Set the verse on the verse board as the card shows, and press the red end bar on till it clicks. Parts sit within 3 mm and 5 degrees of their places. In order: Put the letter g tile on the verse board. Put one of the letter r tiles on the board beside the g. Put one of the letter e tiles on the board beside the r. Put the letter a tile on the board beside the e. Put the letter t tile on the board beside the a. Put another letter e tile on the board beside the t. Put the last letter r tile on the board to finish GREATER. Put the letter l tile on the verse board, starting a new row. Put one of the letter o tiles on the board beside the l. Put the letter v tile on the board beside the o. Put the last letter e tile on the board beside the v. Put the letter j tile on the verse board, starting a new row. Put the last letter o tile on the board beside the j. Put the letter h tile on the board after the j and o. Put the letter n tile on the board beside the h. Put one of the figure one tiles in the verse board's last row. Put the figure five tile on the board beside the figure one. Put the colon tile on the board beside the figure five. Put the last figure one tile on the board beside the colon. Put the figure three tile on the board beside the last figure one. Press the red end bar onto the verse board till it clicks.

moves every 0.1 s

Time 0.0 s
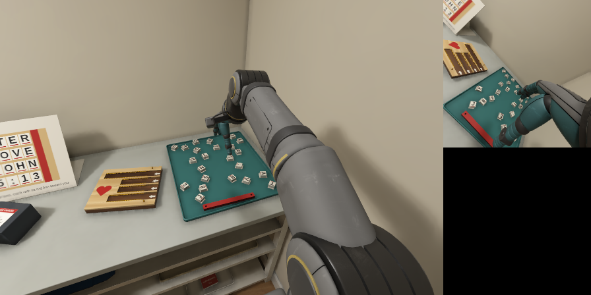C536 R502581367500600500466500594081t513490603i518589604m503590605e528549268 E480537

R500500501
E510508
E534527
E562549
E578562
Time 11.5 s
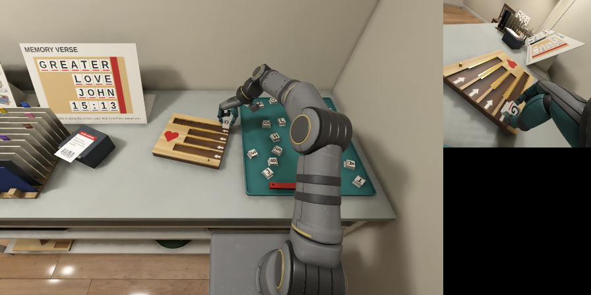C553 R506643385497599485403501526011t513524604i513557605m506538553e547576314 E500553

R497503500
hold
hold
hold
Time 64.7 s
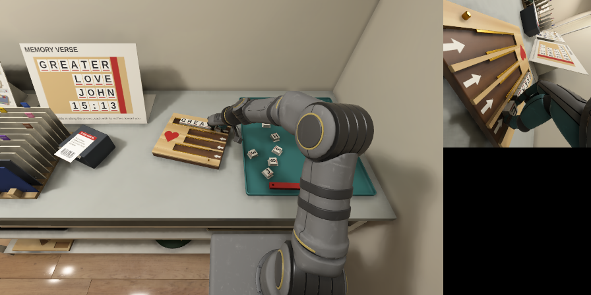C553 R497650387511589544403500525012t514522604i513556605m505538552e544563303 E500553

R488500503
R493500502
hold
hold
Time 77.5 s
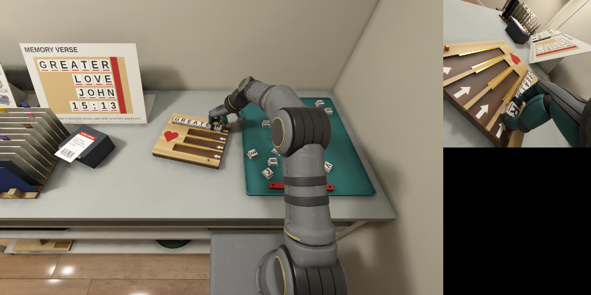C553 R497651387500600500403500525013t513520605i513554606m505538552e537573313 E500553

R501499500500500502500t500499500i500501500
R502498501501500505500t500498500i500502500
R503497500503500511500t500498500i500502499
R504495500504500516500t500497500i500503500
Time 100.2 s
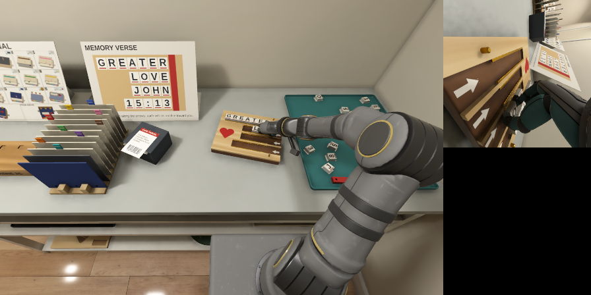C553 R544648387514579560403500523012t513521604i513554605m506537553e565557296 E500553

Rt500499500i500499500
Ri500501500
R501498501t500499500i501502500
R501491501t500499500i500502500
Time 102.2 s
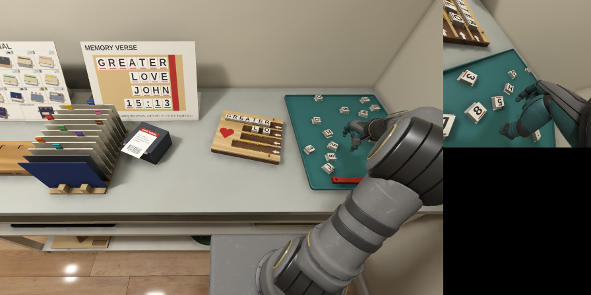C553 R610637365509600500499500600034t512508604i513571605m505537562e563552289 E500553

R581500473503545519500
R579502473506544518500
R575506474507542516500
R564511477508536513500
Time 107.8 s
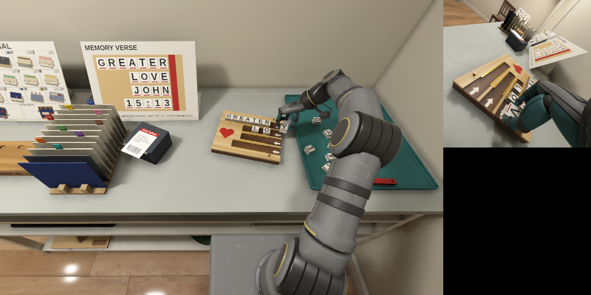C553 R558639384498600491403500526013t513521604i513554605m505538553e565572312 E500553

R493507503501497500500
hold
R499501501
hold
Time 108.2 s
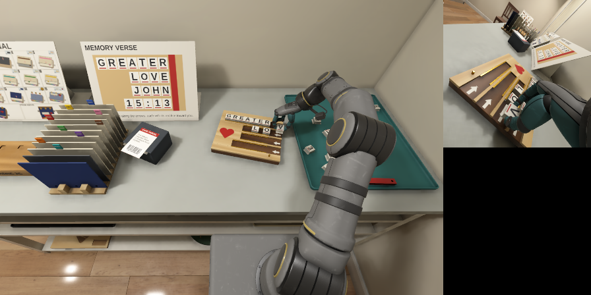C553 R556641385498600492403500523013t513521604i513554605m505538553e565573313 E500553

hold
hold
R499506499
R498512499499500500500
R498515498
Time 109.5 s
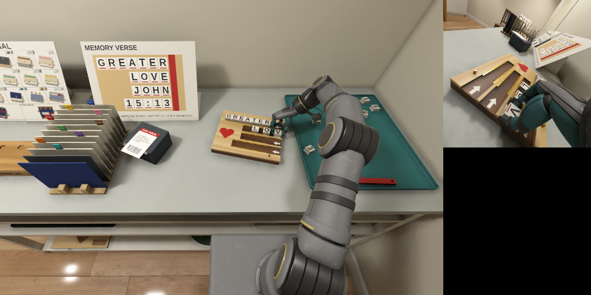C553 R555648384495597478403500523013t513521604i513554605m505538553e565581318 E500553

R489502504496500501500
R485501504
R483500504
R481500505
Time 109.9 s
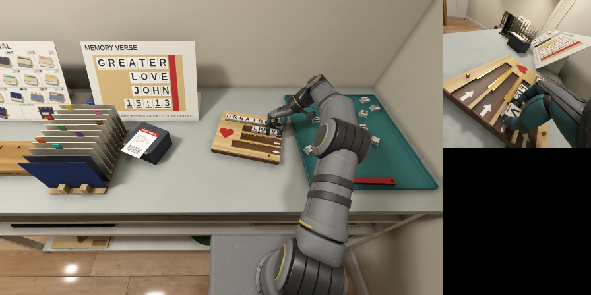C553 R550648386494597476403500523013t513520604i513554605m505538553e563583320 E500553

R481500505
R484500504
R487500503
hold
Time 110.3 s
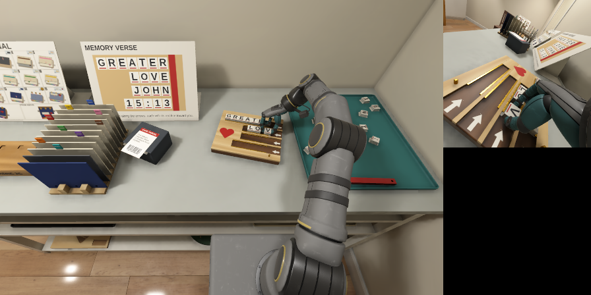C553 R545648387494597476403500523013t513521604i513554605m505538553e561583321 E500553

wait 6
R501501500
hold
hold
Rt501506499i501494499
Rt500499500i500499500
R500500500i500501500
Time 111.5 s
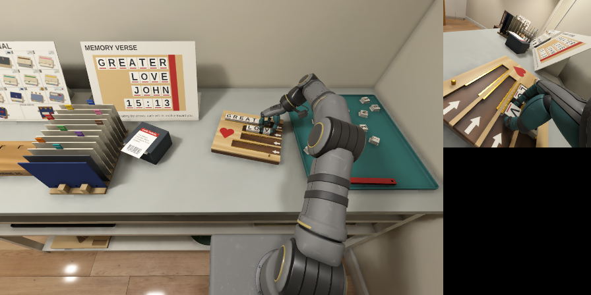C553 R545648387494597476403500523014t513519604i513555606m505538553e561583321 E500553

R500499500t500498500i500501500
R500496500t500498500i500502500
R500492500t500497500i500503500
R500485500t500492500i500510500m500499504
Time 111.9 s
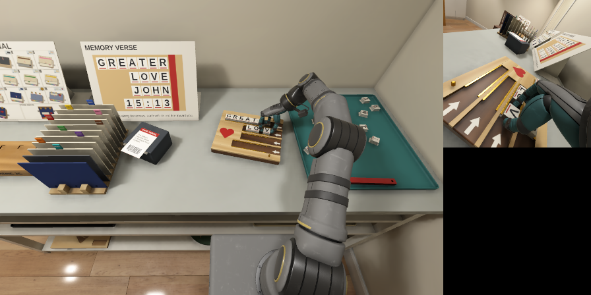C553 R545647387494597476403500523018t513517604i513557606m505538553e561583321 E500553

R501479500t500488500i500515500m500498506
R501477500t500491500m500499507
R501478500t500495500i500507499m500500505
R500484499t500499500m500500504
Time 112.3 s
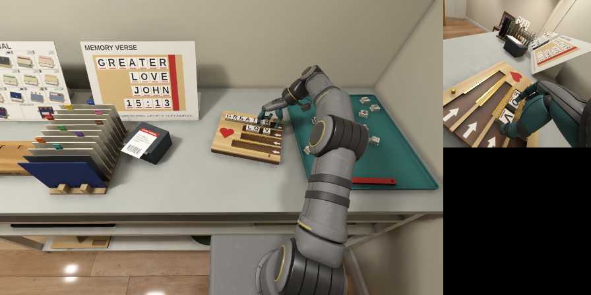C553 R545640387494597476403500523034t513507604i513571605m505536560e561581320 E500553

R500489499m500500503
hold
R500497500
hold
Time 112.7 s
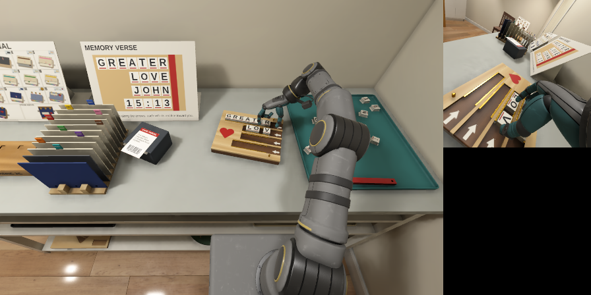C553 R545638387494597476403500523034t513507604i513571605m505536562e560580319 E500553

hold
hold
B500498500
B500490500
B501478500
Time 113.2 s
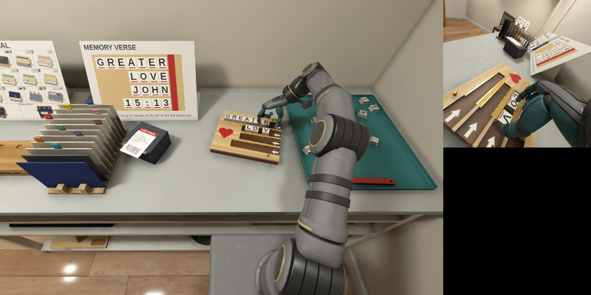C553 R546638387495597476403500523034t513507604i513571605m505536562e561580319 E500553

B502466500
B502456500
B502447500
B503439500
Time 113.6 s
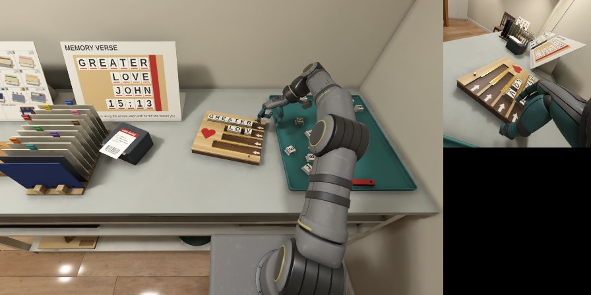C553 R551641387494597476403500523034t513507604i513571605m505536562e564582319 E500553

B503434500
B503431500
B503430500
B503431500
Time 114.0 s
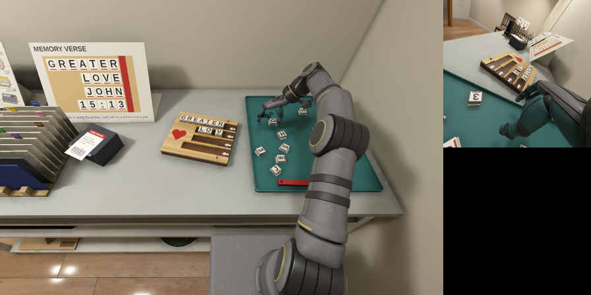C552 R546638388494597476403500524034t513507604i513571605m505536562e557580320 E500553

B503435500
B503440500
B503448500
B502457500
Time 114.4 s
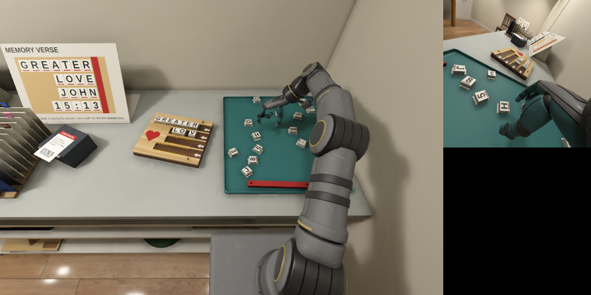C552 R544638387494597476403500524034t513507604i513571605m505536562e557580319 E500553

B501468500
B501479500
B501491500
hold
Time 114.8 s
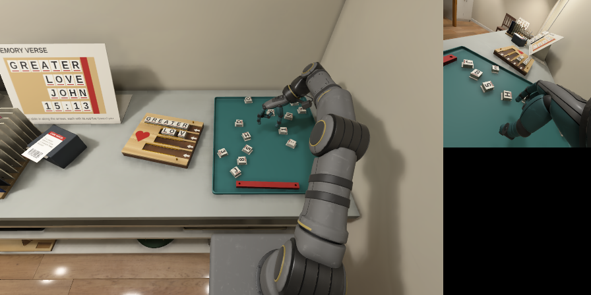C552 R541640384494597476403500523034t513507604i513571605m505536562e556581317 E500553

hold
hold
hold
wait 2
R504498503501503500500
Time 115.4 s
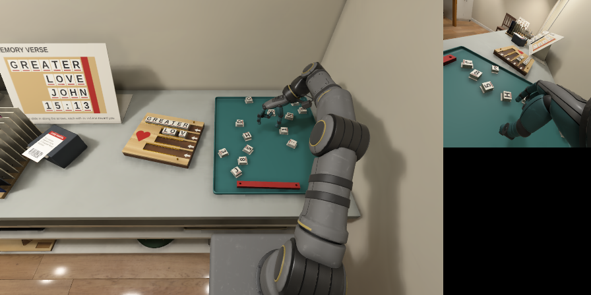C552 R541639384494597476403500523034t513507604i513571605m505536562e557581317 E500553

R510496506503507499500
R519496513506515498500
R528497519508523497500
R538499526511531495500
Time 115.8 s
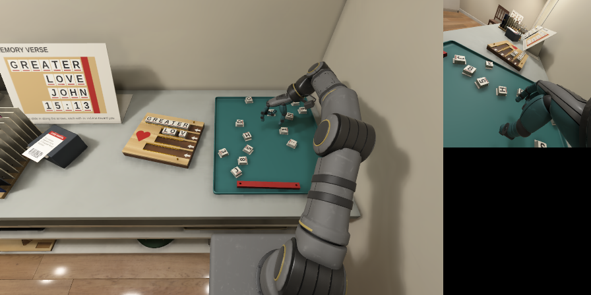C552 R545639388493598482406500535034t513507604i513571605m505536562e558579315 E500553

R545499531512537493500
R549499534513540490500
R551499536513542489500
R551499537512543487500
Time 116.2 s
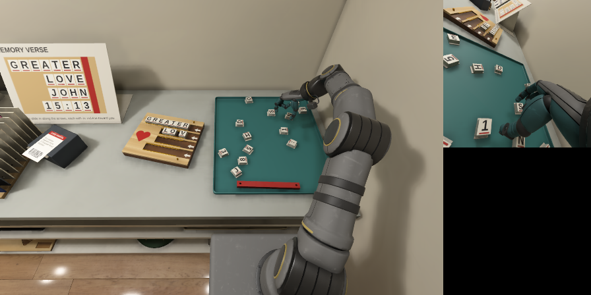C552 R558639397496600495424501565034t513507604i513571605m505536562e560574311 E500553

R550500538510543486500
R548501537508542485500
R546502536507539485500
R540507532505534487500
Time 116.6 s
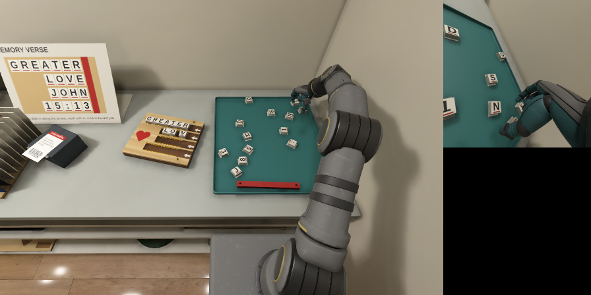C552 R576639410512599503466502594034t513507604i513571605m505536562e556575313 E500553

R532511527504528489500
R523514521503519492500
R516514515502512494500
R509511510
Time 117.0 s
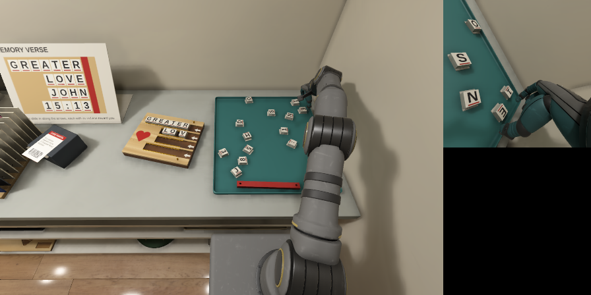C552 R585643417522597502491500600034t513507604i513571605m505536562e553582318 E500553

R505507505
hold
R501501501
hold
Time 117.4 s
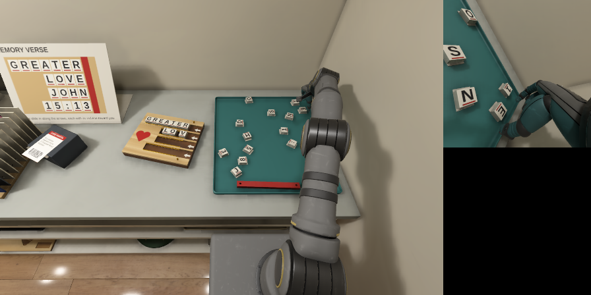C552 R586645419524597502493500600034t513507604i513571605m505536562e553585320 E500553

hold
hold
R499508501500501500500t500503500i500496500
R499516502t500505500i500494500
R499522503
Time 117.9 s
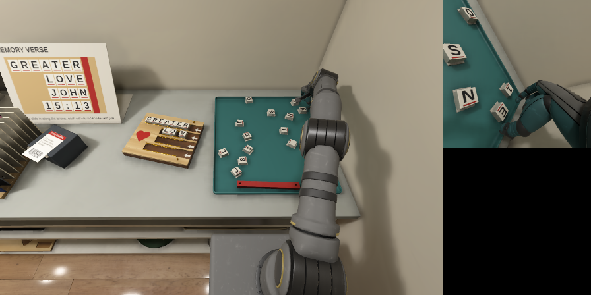C552 R586647419524597501494500600030t513509605i513568605m505536562e552586320 E500553

R500521502t500505500i500495500
R500517501t500504500i500495500
R500512500t500504500
R500507500t500504500i500496500
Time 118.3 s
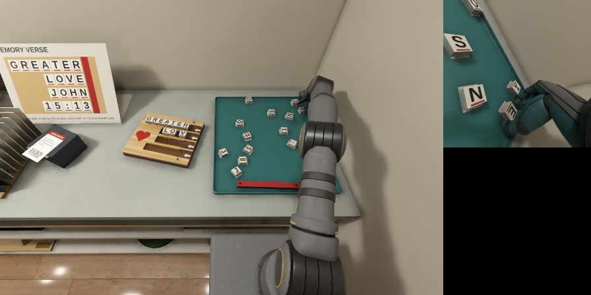C552 R586653419524597501494500600023t513514605i513562605m505536562e553589321 E500553

Rt500504500i500496500
Rt500504500i500496500
Rt500504500i500496500
Rt500505500i500496500
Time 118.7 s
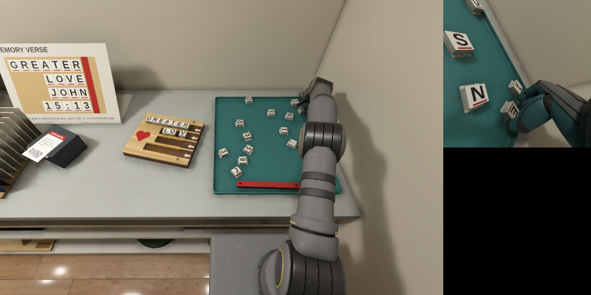C552 R586653420524597502494500600016t513518605i513558605m505536562e553589321 E500553

R500497500t500505500i500496500
R500489500t500505500i500496500
R499481500t500503499i501497499
R495474498500498500500t500507498i501493498m500500498
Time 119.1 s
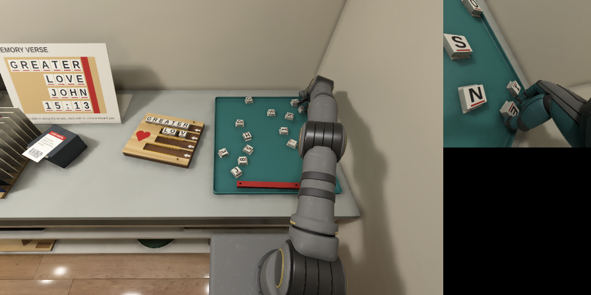C552 R586651419524597501494500600013t513521605i513557606m505536562e553588321 E500553

R487472495500496500500t501511497i502488497m500500497
R474473489500492501500t501512497
R460475484500487502500t501512497m500500497
R445479478499482502500i501488497m500500497
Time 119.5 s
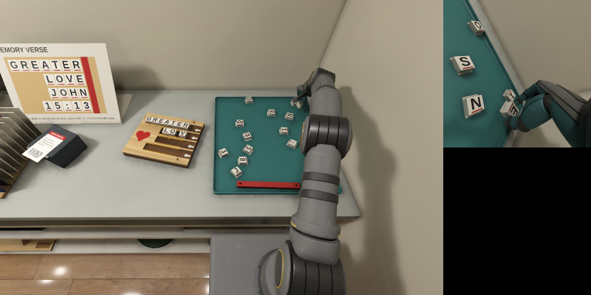C552 R581644418524597503489500599012t513522604i513555605m505536560e550580317 E500553

R434483474499478503500
R427489472499476503500m500500497
R424494471499476503500
R424497470498475503500
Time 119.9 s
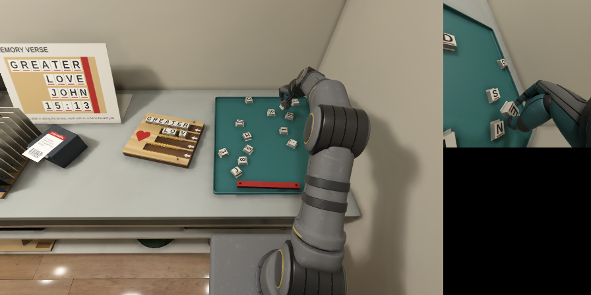C552 R558639409519598508464500593012t513522604i513555605m505537556e547567309 E500553

R424499470498475503500m500500498e489480481
R424499470497475503500e490484484
R424500471497475503500e489487487
R424500471497475503500m500501499
